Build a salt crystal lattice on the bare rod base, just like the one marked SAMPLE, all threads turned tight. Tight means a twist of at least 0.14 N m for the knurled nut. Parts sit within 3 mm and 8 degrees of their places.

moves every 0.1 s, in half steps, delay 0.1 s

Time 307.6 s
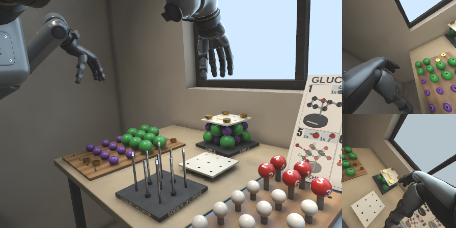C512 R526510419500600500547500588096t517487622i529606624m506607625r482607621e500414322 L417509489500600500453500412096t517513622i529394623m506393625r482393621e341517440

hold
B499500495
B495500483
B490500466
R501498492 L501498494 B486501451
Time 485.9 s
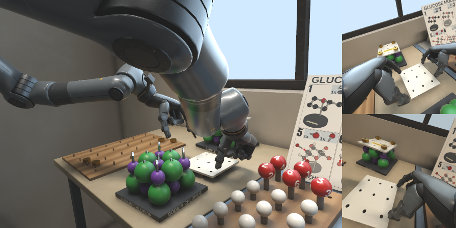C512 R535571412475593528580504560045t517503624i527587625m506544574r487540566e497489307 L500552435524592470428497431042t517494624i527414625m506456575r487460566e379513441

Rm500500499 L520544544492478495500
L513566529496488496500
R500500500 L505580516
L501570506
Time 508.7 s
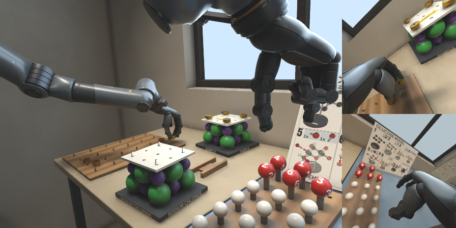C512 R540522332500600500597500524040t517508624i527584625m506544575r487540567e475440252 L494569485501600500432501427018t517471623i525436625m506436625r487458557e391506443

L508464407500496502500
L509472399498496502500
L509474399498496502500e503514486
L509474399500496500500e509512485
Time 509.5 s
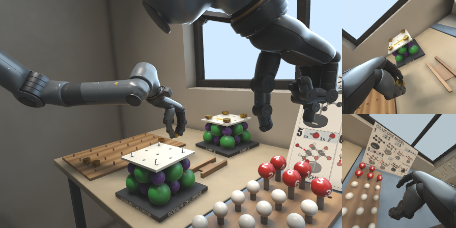C512 R540522332500600500597500524040t517508624i527584625m506544575r487540567e475440251 L497556444500600500436500423018t517471623i525436625m506436624r487458557e391512437

L507472401500496502500
L507472401e533502467
L509472399500496500500e535500465
L509474401500496500500e539496464
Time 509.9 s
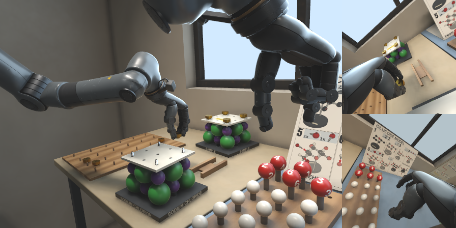C512 R540522332500600500597500524040t517508624i527584625m506544575r487540567e475440252 L499550423500600500438500421018t517471623i525436625m506436624r487458557e397514430

L509474401500496502500e544486474
L508474405e546482472
L508474409500496500500e541488460
L506486427
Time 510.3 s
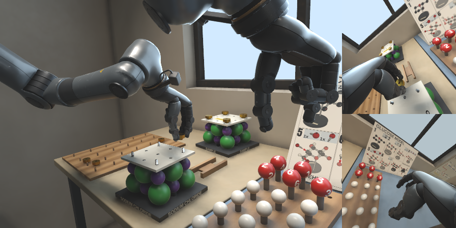C512 R540522332500600500597500524040t517508624i527584625m506544575r487540567e475440252 L501545402500600501441500420018t517471623i525436625m506436624r487458557e405512423

L502508454
L500514480
L500508496
L500502500498500500500
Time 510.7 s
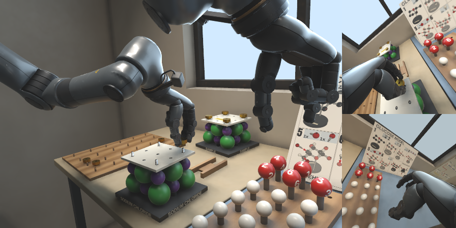C512 R540522332500600500597500524040t517508624i527584625m506544575r487540567e475440252 L502545393500600501442500419018t517471623i525436625m506436624r487458557e409512417

hold
hold
L500500498
L502504500
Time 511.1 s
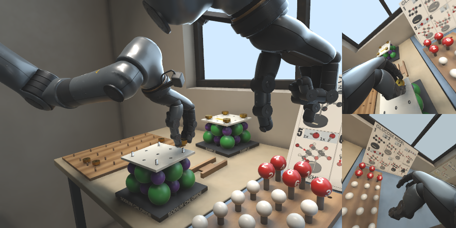C512 R540522332500600500597500524040t517508624i527584625m506544575r487540567e475440252 L502545393500600500442500419018t517471623i525436625m506436624r487458557e409512417

L502508500
L502508500t499491498r500499499
L500508500
L500508500
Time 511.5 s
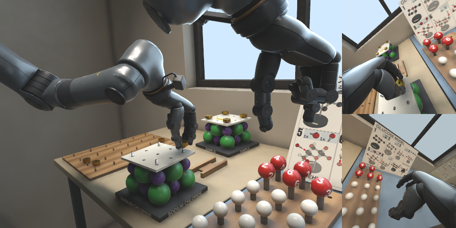C512 R540522332500600500597500524040t517508624i527584625m506544575r487540567e475440252 L503547393500600500442500419018t516471623i525436625m506436625r486457556e409512416

L498508500
L498508500
L500500500
hold
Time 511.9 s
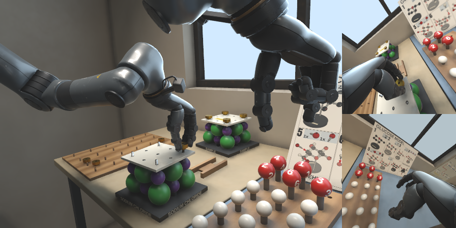C512 R540522332500600500597500524040t517508624i527584625m506544575r487540567e475440252 L503548393500600500442500419018t516471623i525437625m506436624r486457556e409513416

Lt502490497i500505498
L498498500
hold
hold
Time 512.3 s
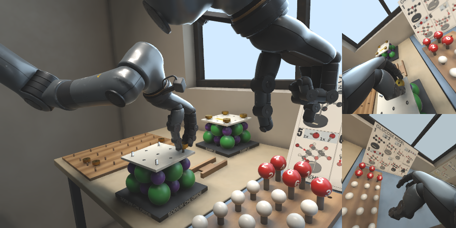C512 R540522332500600500597500524040t517508624i527584625m506544575r487540567e475440252 L503548393500600500442500419018t516471623i525436624m506436624r486457556e409513416

L500490500
L500480500
hold
L500494500
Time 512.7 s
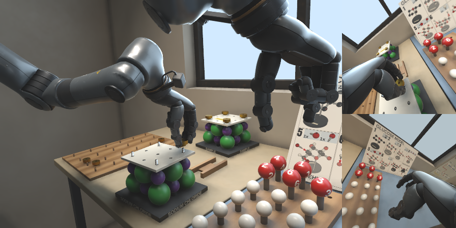C512 R540522332500600500597500524040t517508624i527584625m506544575r487540567e475440252 L503545393500600500442500419018t516471623i525436624m506436624r486457556e409512416

hold
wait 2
L500504500
L500508502
L498510502
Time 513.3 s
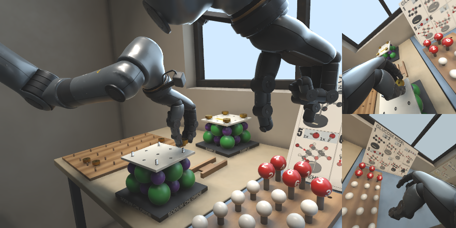C512 R540522332500600500597500524040t517508624i527584625m506544575r487540567e475440252 L503546393500600500442500419018t516471623i525436624m506436624r486457556e410512416

L498510500
L500508500
L500508500
L500508500
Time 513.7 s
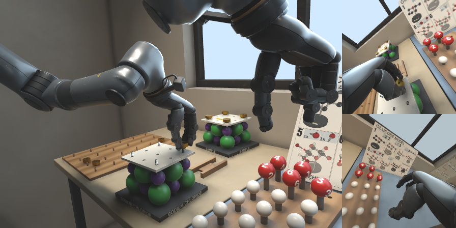C512 R540522332500600500597500524040t517508624i527584625m506544575r487540567e475440252 L503548393500600500442500419018t516471623i525436624m506436624r486457556e409513416

L498508500
L498506500
L500506500
hold
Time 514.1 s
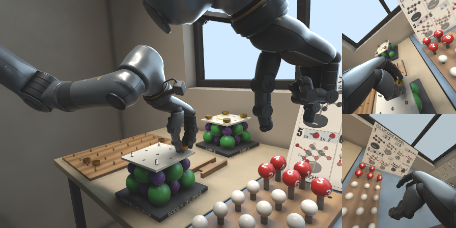C512 R540522332500600500597500524040t517508624i527584625m506544575r487540567e475440252 L503549393500600500442500419018t516471623i525437624m506436624r486457556e409513416

L500500500
hold
L500500500t502491498
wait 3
L500500500500522500500
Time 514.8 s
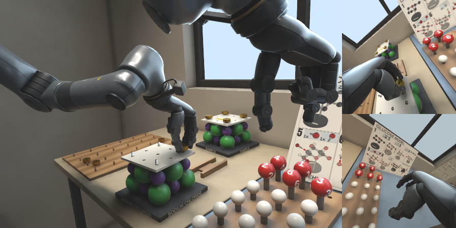C512 R540522332500600500597500524040t517508624i527584625m506544575r487540567e475440252 L503549393500600500442500419018t517471623i525437624m506436624r486457556e409513416

L498500500500550500500t502485496i499507498m500507497r500500501
L498500500500578500500t502483495i499508498m500508497
L498500500500598500500e459480582
L498500500498608500500t501483495
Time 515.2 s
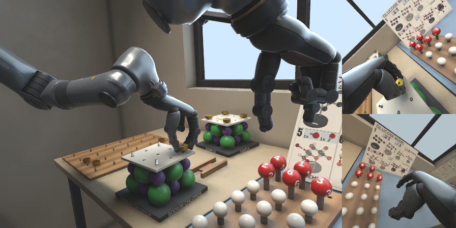C512 R540522332500600500597500524040t517508624i527584625m506544575r487540567e475440252 L502549393499600501413500451017t518471623i525437624m506436624r486457557e404513424

L498500500498610500500i499509497
L498500502498612498500
L498500502498610498500
L500500504498604500500
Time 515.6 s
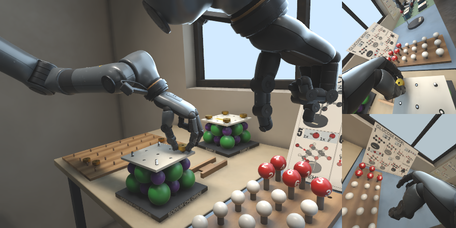C512 R540522332500600500597500524040t517508624i527584625m506544575r487540567e475440252 L502549393500600501405500530017t517470623i525437624m506436624r486457557e399504440

L500500504498598502500
L500500504500596500500
L502500504500598500500
L502500504498590502500t500492498i500504499m500504499
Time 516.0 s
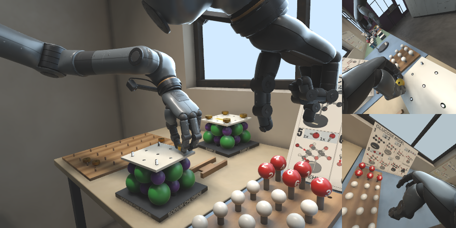C512 R540522332500600500597500524040t517508624i527584625m506544575r487540567e475440251 L502550393501600501450499587017t518470623i525437624m506436624r486457557e407492443

L502500502498574502500t499500500i500501500m500500501
L502498500498536500500t500501500i500499500m500499500
L500500500500488500500t499502500i500499500m500498500
L500502502502446502500t500501500i500498500m500497500
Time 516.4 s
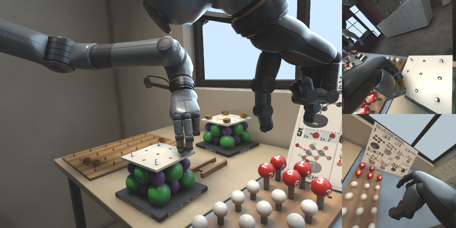C512 R540522332500600500597500524040t517508624i527584625m506544575r487540567e475440251 L502549393501600500488500599021t518473624i525435625m506436625r486457557e417488434

L498502502502418502500t500502500i500498500m500497500
L496502500500404500500e433532542
L496500498498402500500e438544524
L500500496498402500500
